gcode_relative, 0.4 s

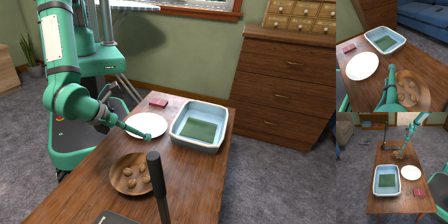R 609 154 553, -9 71 -69, 98 19 7, 40. Camera 1123 -33 1022, -75 38 -55, 42 91 5

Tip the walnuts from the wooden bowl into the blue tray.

G91 G1 X60.4 Y-13.3 Z-33.9 A4.2 B4.8 C-8.9 S40.0
